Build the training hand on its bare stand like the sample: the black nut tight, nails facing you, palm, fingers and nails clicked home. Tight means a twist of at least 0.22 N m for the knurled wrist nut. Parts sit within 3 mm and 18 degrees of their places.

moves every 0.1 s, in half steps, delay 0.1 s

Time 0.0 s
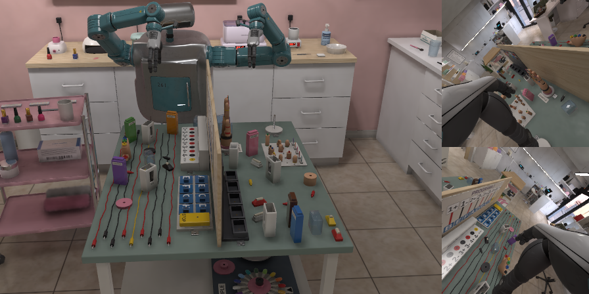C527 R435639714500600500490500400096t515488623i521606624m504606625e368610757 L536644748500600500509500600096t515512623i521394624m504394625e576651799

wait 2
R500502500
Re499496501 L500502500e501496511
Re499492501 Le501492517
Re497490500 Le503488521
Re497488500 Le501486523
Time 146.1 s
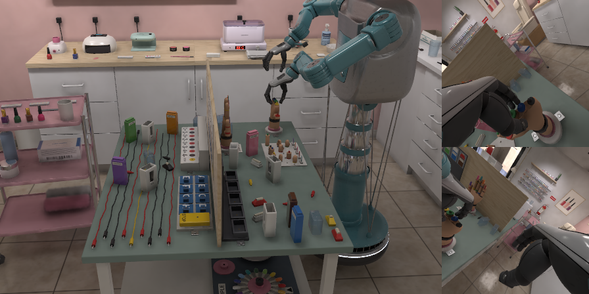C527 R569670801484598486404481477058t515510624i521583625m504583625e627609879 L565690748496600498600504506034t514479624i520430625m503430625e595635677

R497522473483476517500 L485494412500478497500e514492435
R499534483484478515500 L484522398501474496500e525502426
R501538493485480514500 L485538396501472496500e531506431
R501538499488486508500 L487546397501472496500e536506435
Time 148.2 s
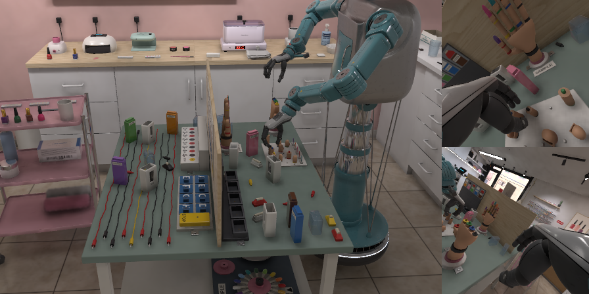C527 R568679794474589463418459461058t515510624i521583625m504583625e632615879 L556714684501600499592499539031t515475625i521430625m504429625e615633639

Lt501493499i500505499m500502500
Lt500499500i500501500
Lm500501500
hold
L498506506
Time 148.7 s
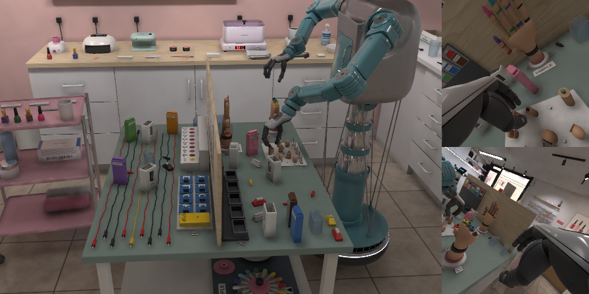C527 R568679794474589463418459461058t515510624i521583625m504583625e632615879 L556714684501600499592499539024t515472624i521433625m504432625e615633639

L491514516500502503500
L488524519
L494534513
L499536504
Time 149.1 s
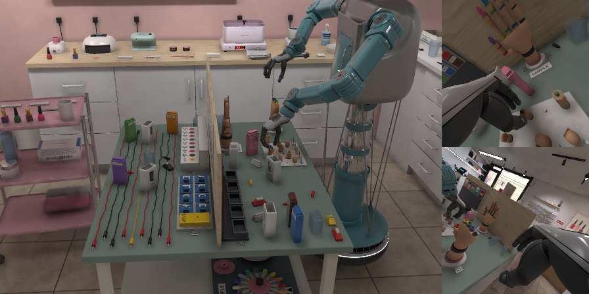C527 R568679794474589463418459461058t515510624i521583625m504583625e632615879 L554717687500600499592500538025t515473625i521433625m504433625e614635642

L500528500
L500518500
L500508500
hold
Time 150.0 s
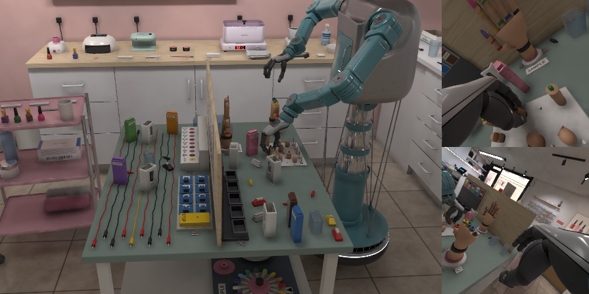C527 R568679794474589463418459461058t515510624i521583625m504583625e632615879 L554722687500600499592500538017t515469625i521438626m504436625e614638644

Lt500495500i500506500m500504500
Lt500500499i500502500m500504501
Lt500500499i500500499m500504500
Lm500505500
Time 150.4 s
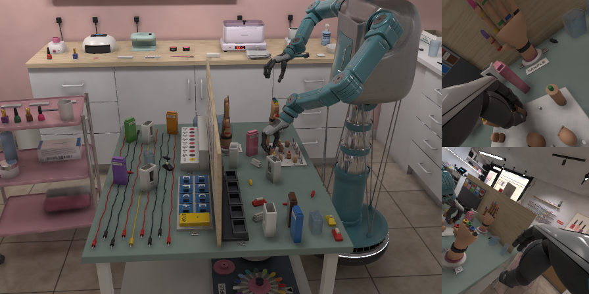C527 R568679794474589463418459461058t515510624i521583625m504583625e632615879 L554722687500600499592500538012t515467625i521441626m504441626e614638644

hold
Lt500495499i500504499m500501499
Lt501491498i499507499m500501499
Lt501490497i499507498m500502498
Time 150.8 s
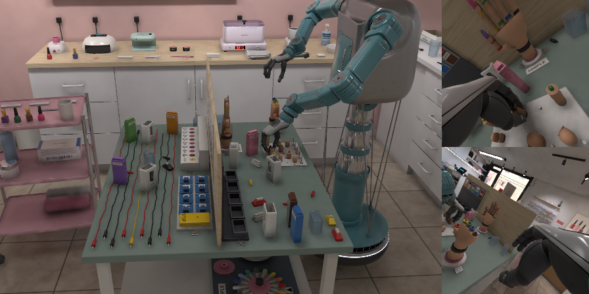C527 R568679794474589463418459461058t515510624i521583625m504583625e632615879 L554722687500600499592500538010t515468624i521442625m504443626e614638644

L500490500t501492498i500505499
L500474500
L500452500m500502499e496474483
L501434501i499505498e496466478
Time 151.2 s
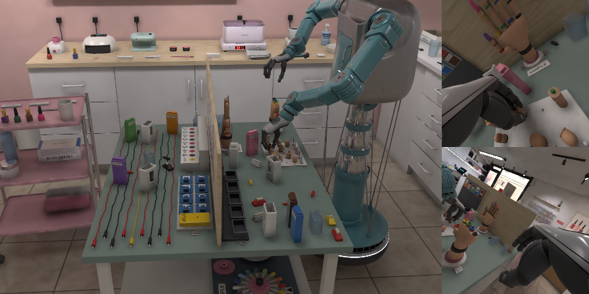C527 R568679794474589463418459461058t515510624i521583625m504583625e632615879 L554719687500600500592500538009t515467624i522442626m504443625e614637643

L502418513e492464479
L505408528e487468488
L507408549t500491498i500506498m500503499e478476504
L510420570t501490497i500507498e466488526
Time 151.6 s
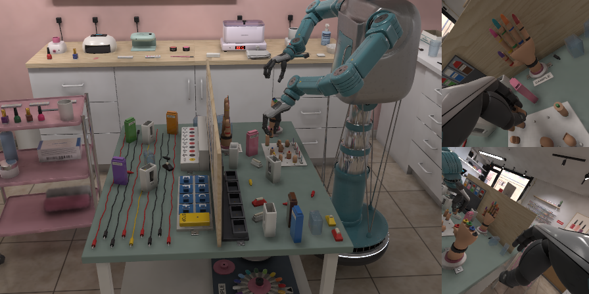C527 R568679794474589463418459461058t515510624i521583625m504583625e632615879 L555701691500600500592501538009t515467624i521442625m504443625e612630640

L514434587501502499500e459496544
L514442595500504500500e455500554
L515446598500510500500t501494498i499505498m500502499e456500559
L513450600500516500500e456498562
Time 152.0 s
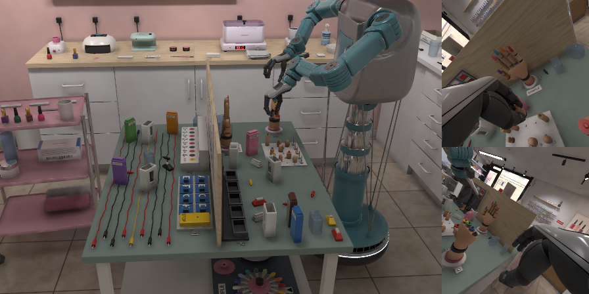C527 R568679794474589463418459461058t515510624i521583625m504583625e632614879 L557687709499600500593501536009t515466624i522442626m504442625e604629647

L515456601500522500500e459496565
L515464604501524499500e463496569
L515474607501524499500e468498576
L517486608500524500500e472502580
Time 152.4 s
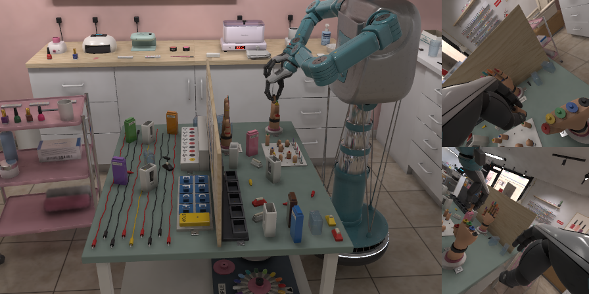C527 R568679794474589463418459461058t515510624i521583625m504583625e632614879 L561679731500600500598500521009t515467624i521442625m504443625e596628661

L518498604500522500500e478506579
L514504593501518501500e486508573
L510508573501512501500e494508561
L507512552e499508547
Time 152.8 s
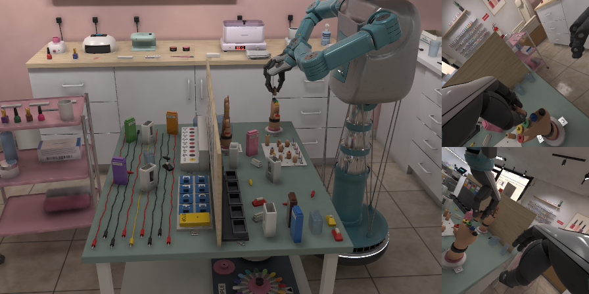C527 R568679794474589463418459461058t515510624i521583625m504583625e632615879 L564678751500600500600500507009t515467624i521442625m504443625e591629677

L505512531501504499500
L502508513
L500502503
L500500500
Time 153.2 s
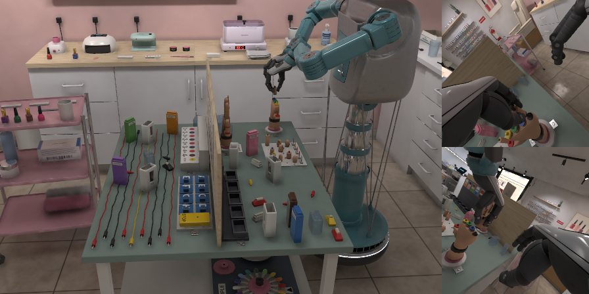C527 R568679794474589463418459461058t515510624i521583625m504583625e632614879 L565680757500600500600500504009t515467624i521442625m504443625e591630684

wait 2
L501504501499500504500
L501510501499500507500
L503512503499500507500
L500512503499500507500
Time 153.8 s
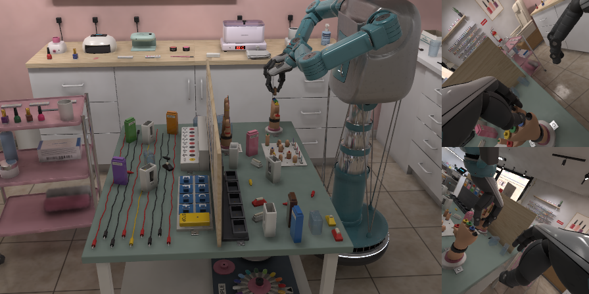C527 R568679794474589463418459461058t515510624i521583625m504583625e632614879 L565681757497600500600503504009t515467624i521442625m504443625e591631684

L500512503
L501512501499500504500
L501512501
L500512500
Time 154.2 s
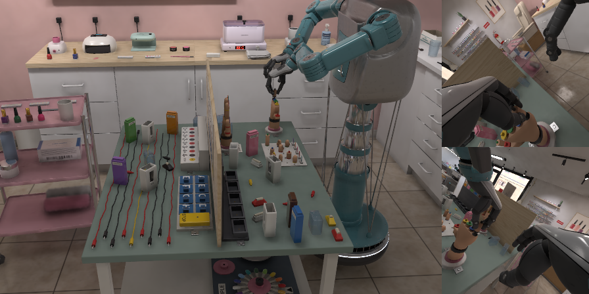C527 R568679794474589463418459461058t515510624i521583625m504583625e632614879 L565684758493600499600507504009t515467624i521442625m504443625e592632685

L500512500t500493498i500506498
L500510500
hold
hold
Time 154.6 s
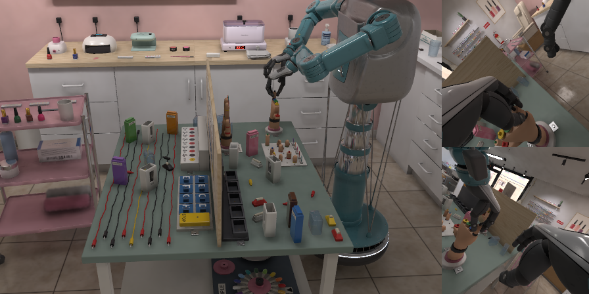C527 R568679794474589463418459461058t515510624i521583625m504583625e632614879 L565686757493600499600507504009t514467624i522443625m504443625e593633685

Lt501494499m501501500
Lt500497499i500502499m500501500
Lt500501500i500499500m499500500
Lm500499500
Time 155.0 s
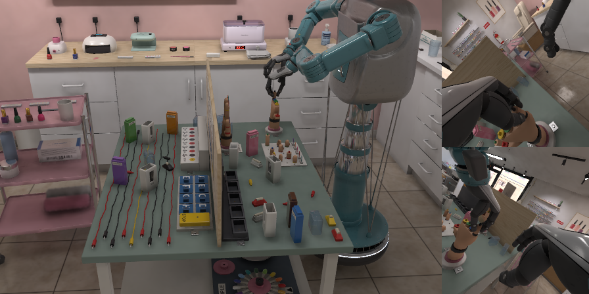C527 R568679794474589463418459461058t515510624i521583625m504583625e632614879 L565686757493600499600507504010t514467624i522442625m504442626e593633685

Lt500502500i500498500m500498500
Lt500502500i500498500m500497500
Lt500503500i500497500m500497500
Lt501501500i500496500m500496500
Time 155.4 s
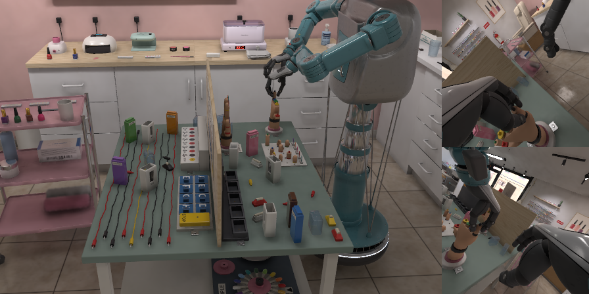C527 R568679794474589463418459461058t515510624i521583625m504583625e632614879 L565686758493600499600507504015t514470624i522440625m504439625e593633685

Lt501500500
hold
hold
L500492500501498496500t501500500i499500500
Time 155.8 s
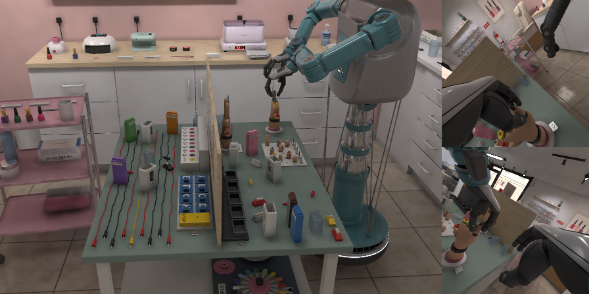C527 R568679794474589463418459461058t515510624i521583625m504583625e632614879 L565686758493600499600507504019t514470624i522437625m504436626e593633685

L499484499502498489500
L499478499502500489500
L500476500
L500482500
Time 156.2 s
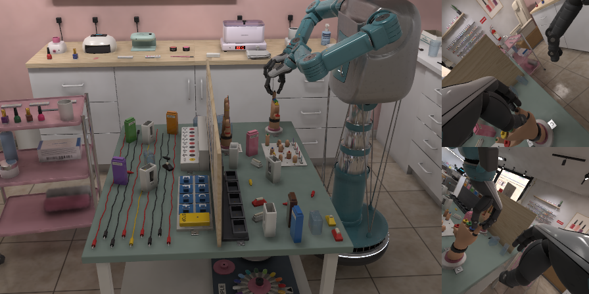C527 R568679794474589463418459461058t515510624i521583625m504583625e632614879 L565683757499600500600501505019t515470624i521437625m504436626e592632685

hold
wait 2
Lt500497500i500503500m501505500
Lt500496500i500504500m501506500
Lt500496500i500505500m500506500
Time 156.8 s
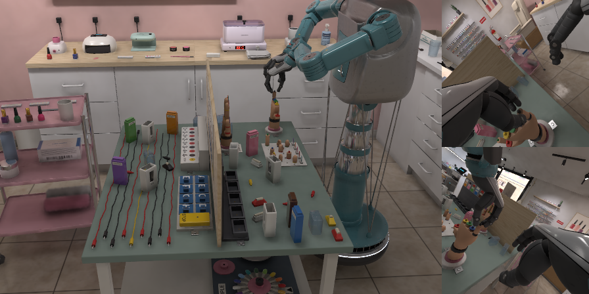C527 R568679794474589463418459461058t515510624i521583625m504583625e632614879 L565681757499600501600501505017t515469624i521437625m504437626e592631685

Lt500496500i500505500m500506499
Lt500496500i500505500m500506500
Lt500496500i500505500m500505500
Lt500501500i500505500m500499500
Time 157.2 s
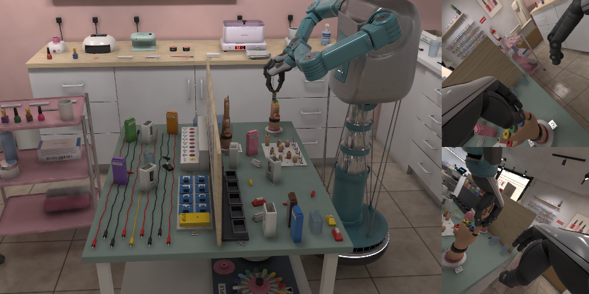C527 R568679794474589463418459461058t515510624i521583625m504583625e632614879 L565681757499600500600501505006t515465624i521443625m504445625e592631685

Lt500499500i500502500m500502499
Lt500492498i500504498m500504498
Lt501488496i500506497m500506498
hold
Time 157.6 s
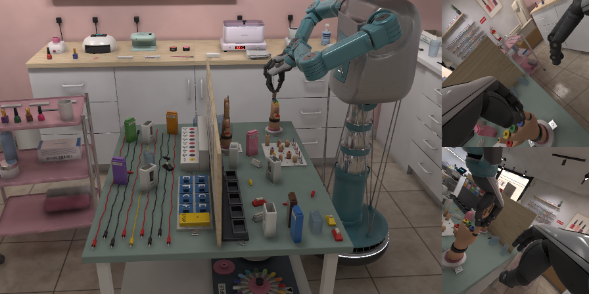C527 R568679794474589463418459461058t515510624i521583625m504583625e632614879 L565681757499600500600501505003t515464625i521447625m504445626e592631685

L501506501t500489496i499506497m501507497
L501510501t500489497i499508497m501508497
L503514500t501487496m501507497
L506518500t501486495i499509497e500502500
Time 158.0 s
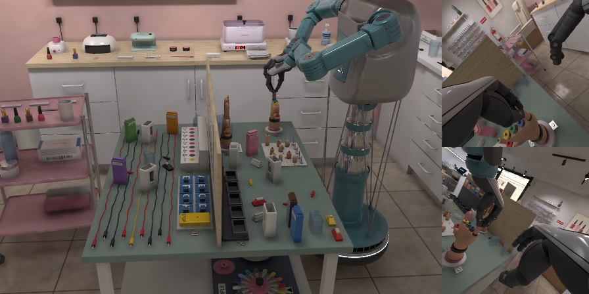C527 R568679794474589463418459461058t515510624i521583625m504583625e632614879 L565681757499600500600501505000t516461624i521447625m504446626e592631685

L506524500
L504528498i499509496
L505530497498500496500
L507530498
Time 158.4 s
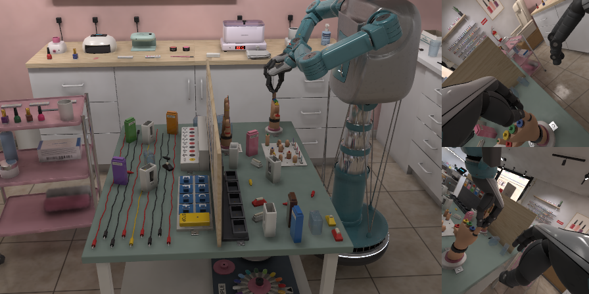C527 R568679794474589463418459461058t515510624i521583625m504583625e632615879 L565681757498600501600502505000t516461624i521447625m504446626e591631685

L506530500
hold
hold
L504518501t500487496i499508497
L503508503t500495498i499502499m500501498
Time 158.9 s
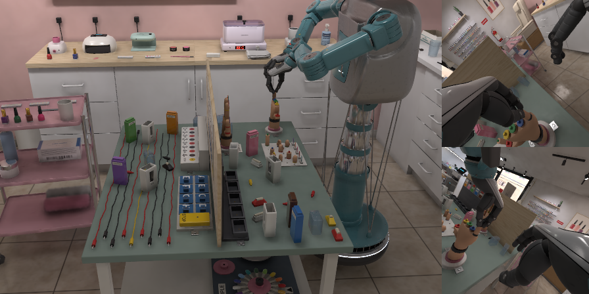C527 R568679794474589463418459461058t515510624i521583625m504583625e632615879 L565681757498600501600502505000t516461624i521447625m504446626e591631684

L502506504t499506500i500492500m500492499
L503504503t499513501i500487501m500487500
L501488501t499514501i500486501m500488500
L498470493i500489501
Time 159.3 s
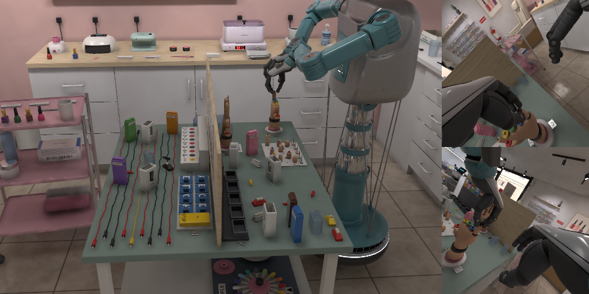C527 R568679794474589463418459461058t515510624i521583625m504583625e632615879 L565682757500600500600500505018t515469624i521437625m504436626e591631685

L495468469t500503500i500497500
L492480442m501500500e499482443
L491502417e509488420
L491524404i500501500m500501500e521496407
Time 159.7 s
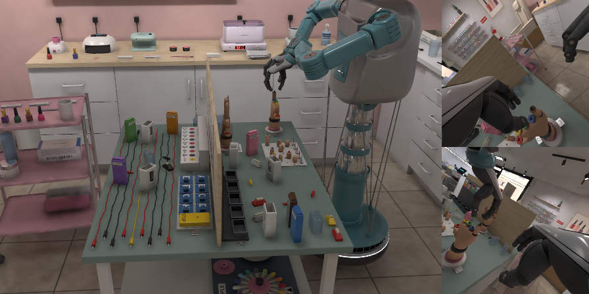C527 R568679794474589463418459461058t515510624i521583625m504583625e632614879 L564676749500600500600500505028t515474624i521431626m504432625e591629679

L491540399
L491542399499500499500
L491544399
L491542399e546490415
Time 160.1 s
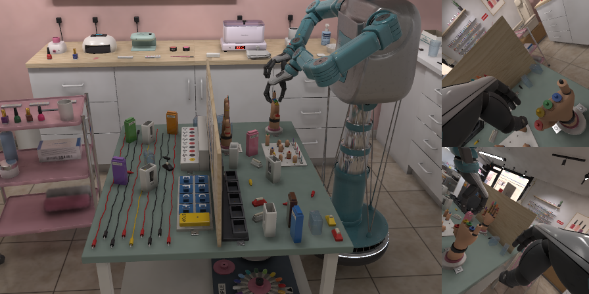C527 R568679794474589463418459461058t515510624i521583625m504583625e632614879 L562685726500600500600500505027t515474624i521432626m504433625e599629655

L489542397e549486420
L489542397e551486427
L491544399500500497500e553488434
L491542399e552486442
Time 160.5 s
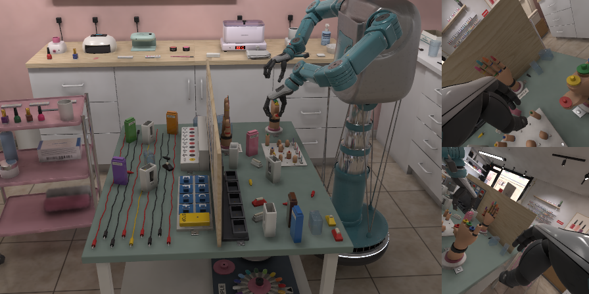C527 R568679794474589463418459461058t515510624i521583625m504583625e632614879 L560693707500600500600500505027t515474624i521432626m504433625e607626642

L491542399e551484449
L492542397e548484455
L491542399
L490542400
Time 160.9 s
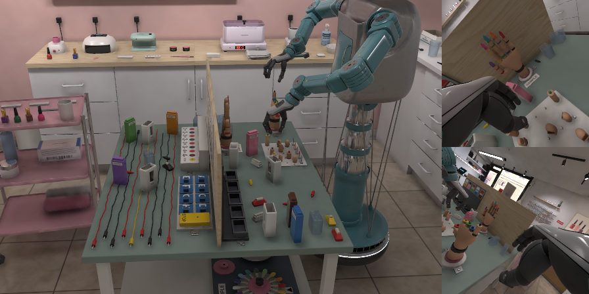C527 R568679794474589463418459461058t515510624i521583625m504583625e632614879 L558702686501600500600499505027t515474624i521432626m504433625e617623631

L492538410
L492532421499502499500
L495524439
L496518456500500500500
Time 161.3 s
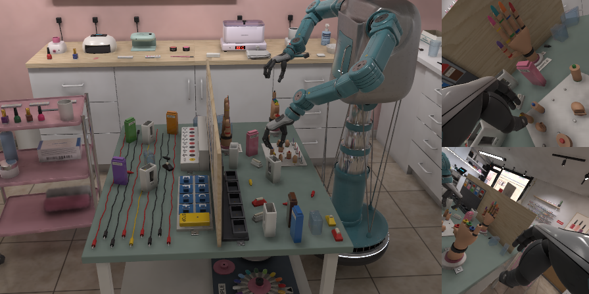C527 R568679794474589463418459461058t515510624i521583625m504583625e632614879 L556709668502600499600498504027t515474624i521432626m504433625e624622626

L499510477
hold
hold
hold
L498510511500498503500
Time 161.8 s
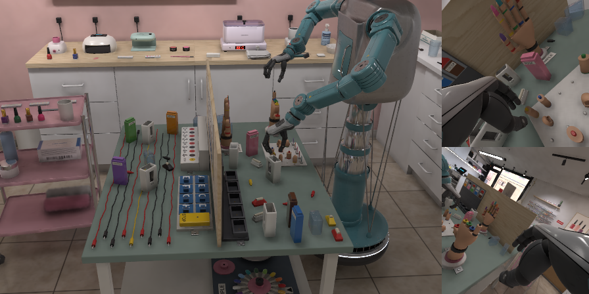C527 R568679794474589463418459461058t515510624i521583625m504583625e632614879 L556711663502600499600498504027t515474624i521432626m504433625e626621625

L497520521
L500532518500500503500
L499536507e490518515
L500532503
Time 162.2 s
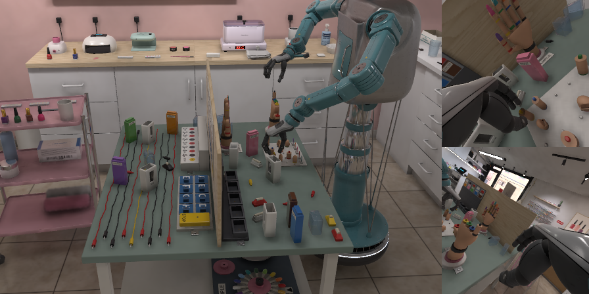C527 R568679794474589463418459461058t515510624i521583625m504583625e632614879 L555715666500600500600500505027t515474624i521432626m504433625e625625627

L499522501
L500514500
hold
L500500500
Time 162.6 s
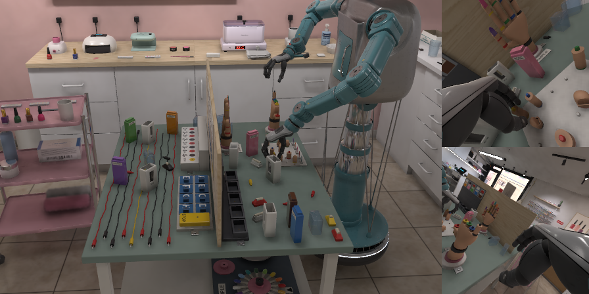C527 R568679794474589463418459461058t515510624i521583625m504583625e632614879 L555720667500600500600500505027t515474624i521432626m504433625e623627629

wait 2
Lt500495500i500506500m500505500
hold
Lt500495500i500507500m500505500
Lt500496500i500507500m500505500
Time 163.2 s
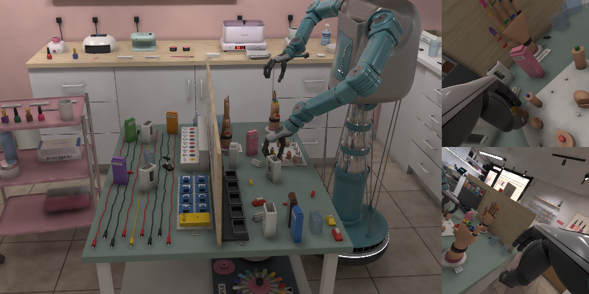C527 R568679794474589463418459461058t515510624i521583625m504583625e632614879 L555720667500600500600500505020t515471624i521437626m504436625e623627629

Lt500496500i500507500m500505500
Lt500498500i500507499m500505500
Li500503498m500501499
Lt500493498i500504498m500501499
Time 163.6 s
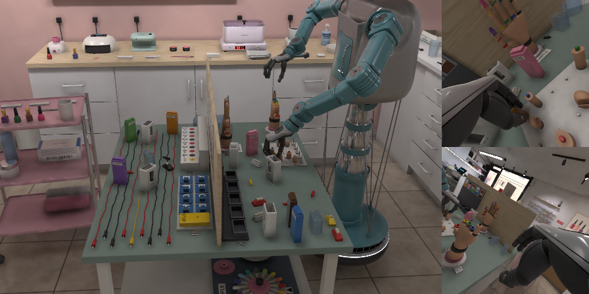C527 R568679794474589463418459461058t515510624i521583625m504583625e632614879 L555720667500600500600500505012t515469625i521443626m504441626e623627629

Lt501488497i499506498m500502499
Lt501488496i499507498m500503499
L500490500i499508497m500504498
L500474500i500509497m501505498
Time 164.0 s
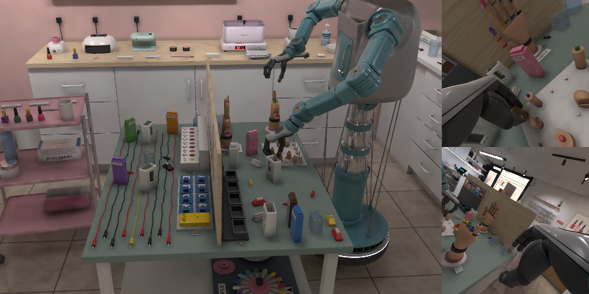C527 R568679794474589463418459461058t515510624i521583625m504583625e632614879 L555720667500600500600500505010t515467624i521443626m504441626e623627629

L500454506
L502436515t501489497
L505426534
L506420556
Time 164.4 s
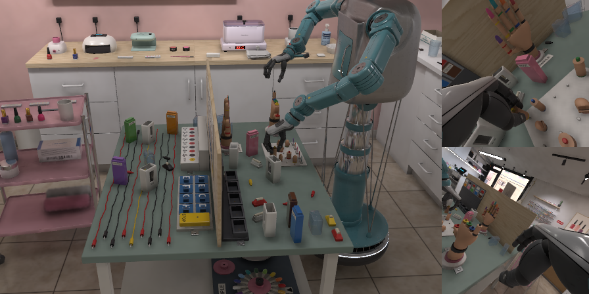C527 R568679794474589463418459461058t515510624i521583625m504583625e632614879 L556711668500600500600500505010t515467624i522444626m504441625e625623627

L509422572e479480503
L511428582e468486512
L511432587e462492519
L510432589e456496528
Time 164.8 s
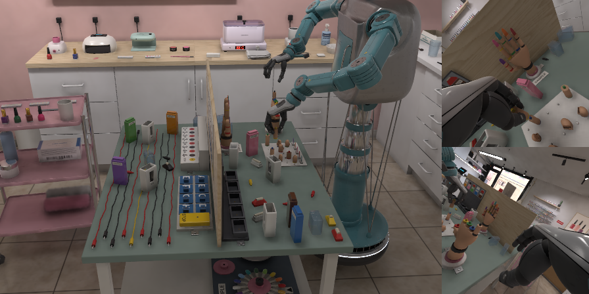C527 R568679794474589463418459461058t515510624i521583625m504583625e632615879 L557695682500600500600500505009t515467624i522445625m504441625e621619627

L513434588i499505498e451498534
L514436590e447498542
L513444594e441502552
L510454600e436506566
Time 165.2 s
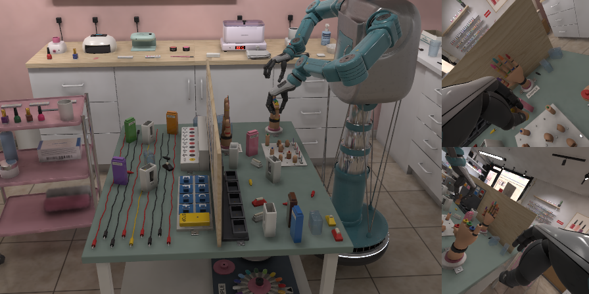C527 R568679794474589463418459461058t515510624i521583625m504583625e632614879 L560681700500600500600500505009t515467624i522446625m504441626e611618634

L512470604e435514579
L514482608e440518589
L513496603e450520590
L513502591e463520584
